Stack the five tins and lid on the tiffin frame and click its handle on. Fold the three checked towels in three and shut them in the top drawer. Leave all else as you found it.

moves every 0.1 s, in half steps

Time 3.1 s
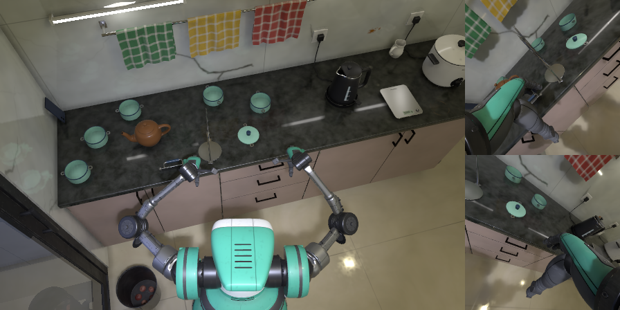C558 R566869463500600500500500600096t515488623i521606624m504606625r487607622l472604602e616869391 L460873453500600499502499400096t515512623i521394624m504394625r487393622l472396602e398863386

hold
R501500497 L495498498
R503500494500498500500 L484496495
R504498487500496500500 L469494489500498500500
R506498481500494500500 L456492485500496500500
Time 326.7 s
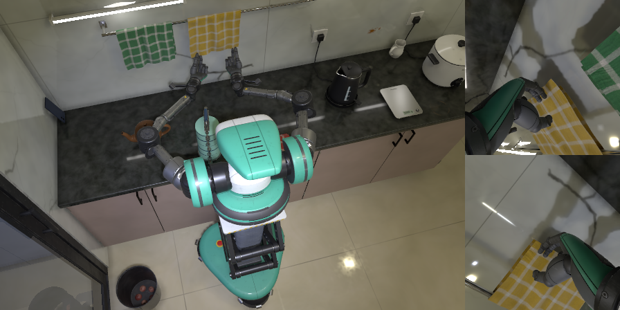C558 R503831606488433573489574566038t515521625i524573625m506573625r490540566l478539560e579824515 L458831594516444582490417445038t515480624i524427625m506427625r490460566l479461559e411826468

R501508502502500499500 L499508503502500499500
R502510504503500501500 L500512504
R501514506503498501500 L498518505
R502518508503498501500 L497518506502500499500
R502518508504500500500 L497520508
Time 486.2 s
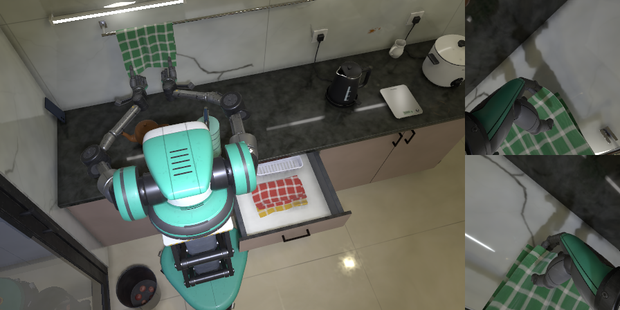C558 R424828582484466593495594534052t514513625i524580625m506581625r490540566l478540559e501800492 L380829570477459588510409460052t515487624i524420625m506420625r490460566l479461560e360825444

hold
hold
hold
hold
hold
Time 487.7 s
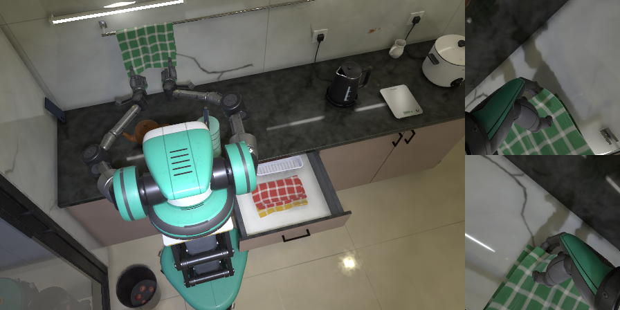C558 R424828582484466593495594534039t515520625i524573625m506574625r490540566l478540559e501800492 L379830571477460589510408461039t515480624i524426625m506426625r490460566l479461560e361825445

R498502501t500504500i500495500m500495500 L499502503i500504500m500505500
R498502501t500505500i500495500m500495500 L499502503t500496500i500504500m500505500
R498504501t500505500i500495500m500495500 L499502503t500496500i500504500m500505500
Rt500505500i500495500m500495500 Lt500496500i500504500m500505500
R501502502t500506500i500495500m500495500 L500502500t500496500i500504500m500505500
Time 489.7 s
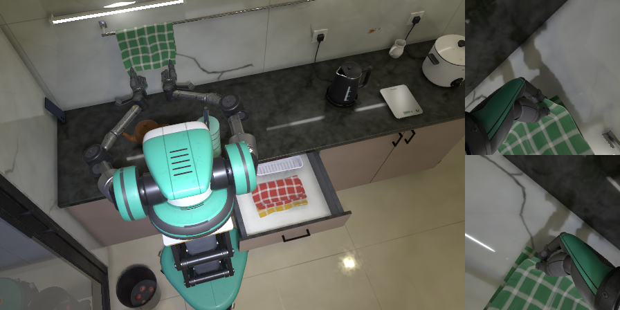C558 R424830584485465593494594534000t514540625i520550625m507553626r490540563l479540556e500801492 L379832572477459588511409461000t516462625i524449625m507450627r490460565l479461559e362826445

Ri497485493m497484491r500500497l501501498 Lt503467485i495514494m497517490l501500497
Rr500500497l500500498 Li496514494r500500497l501500497
Ri500484493r500500497l500500498 Lr500500497
Rr500501497l500500498 Lr500500497l500500498
Rl500501498 Li494513494r500500497l500500498
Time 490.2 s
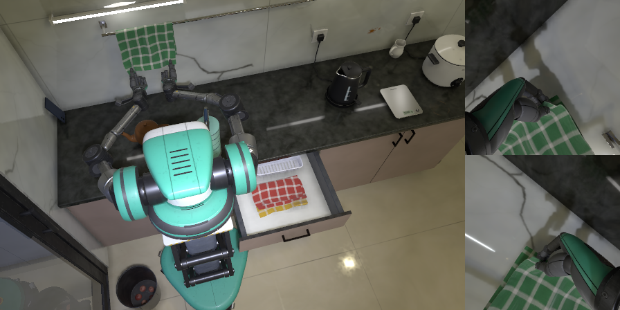C558 R424830584485465593494594534000t516539626i524549625m509553626r490541558l479540553e500801492 L379832572477459588511409461000t517460625i527451625m506451626r490460561l479461555e362826445

Ri495486494r500501498l500501498 Li493512494l500499498
Lr500499497l500499498
Rr499501499l500501499 Li496514494l500499498
Rt502534485i493488495
Rr500501499 Lr500499499l500499499
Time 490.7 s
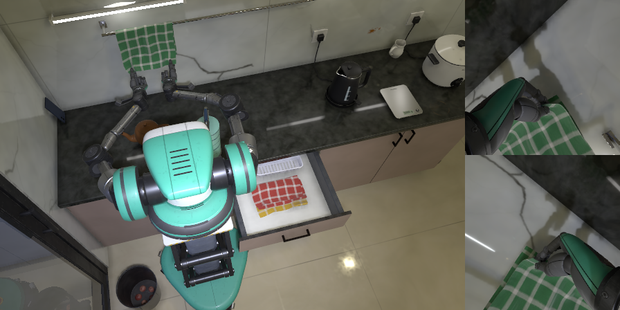C558 R424830584485465593494594534000t516539626i526547625m509553626r490542557l478542551e500801492 L379832572477459588511409461000t516459625i522448626m506452626r490459557l478459552e362826445

Rr500501499 Li497515493l500499499
Rm496483491 Lr499499499
Lr499499499
Rr500501500 Lr500498499
hold
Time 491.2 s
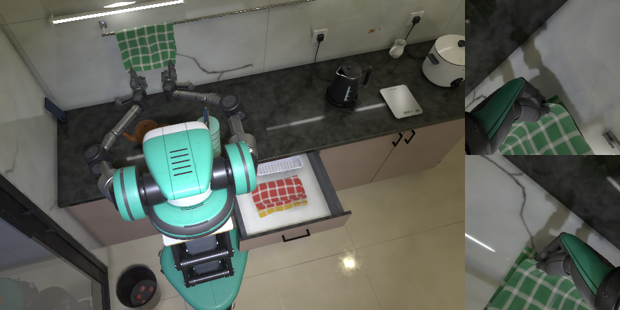C558 R424830584485465593494594534000t515541625i525547625m506551626r490543556l478542551e500801492 L379832572477459588511409461000t517459625i521448626m506453626r490457556l478458551e362826445

hold
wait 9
R501492497 L501492497
R502482495 L502482495
R502468490 L503468489
R504458487 L504458487499502498500
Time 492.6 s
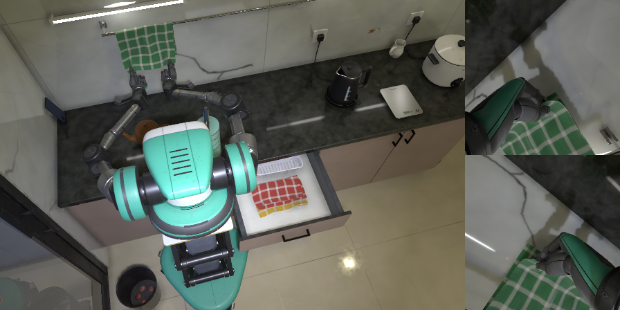C558 R424827583485466593494594534000t515541625i525547625m506551626r490543556l478542551e501799492 L379828571477459588511409461000t518459625i521447626m506453625r490457556l478458551e360825445

R505446484 L504444482
R506436481502498499500 L503434480
R507432478 L504428478
R506430477 L504428478
R507428478503498501500 L506426477499500498500
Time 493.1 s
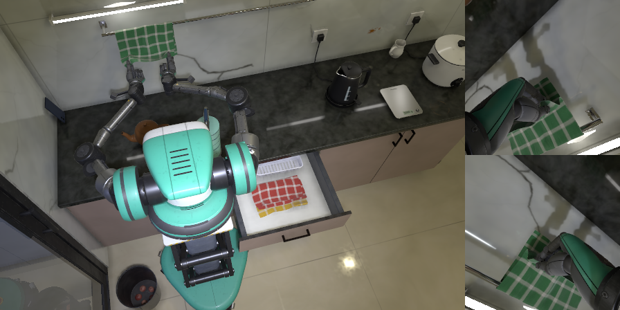C558 R426810577484465592494594535000t515541625i525547625m506551626r490543556l478542551e507791493 L380811566477460589510408461000t518459625i521447626m506453625r490457556l478458551e356818443

R506428477 L506426477
R508428476503498501500 L505426475500500500500
R508428476503498501500 L505426475
R508428476503496501500 L505428475
R508430476504496500500e522466491 L505428475503500501500
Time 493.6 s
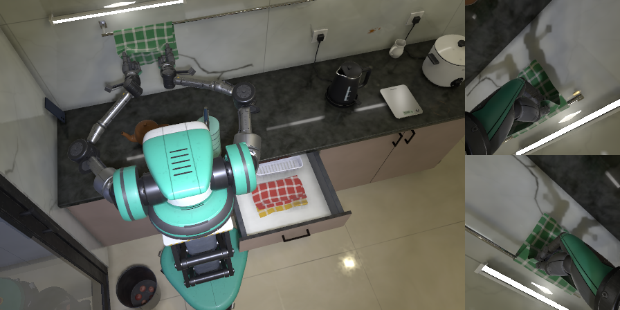C558 R427791571481463591492593536000t515541625i525547625m506551626r490543556l478542551e513783491 L381792559477460589510408462000t518459625i521447626m506453625r490457556l478458551e353810443

R509430475505496502500e520464490 L505428475
R509430475 L505426475
R508428476503498501500 L504428473503500501500
R508428476504496500500 L506428472
R508428476505496502500 L505426475503500501500
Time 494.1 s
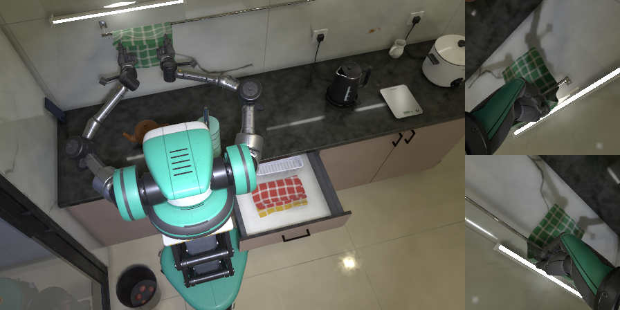C558 R429772565478459589491591540000t515541625i526547625m506551626r490543556l478542551e518775488 L383773552478459588510409460000t518459625i521447626m506453625r490457556l478458551e352803443

R509428477505498502500 L506426477504500500500
R506428477 L504428478
R505428479503500501500 L504428478503498501500
R505428479505500502500 L505426479503500501500
R505428479505500502500 L505426479505500502500
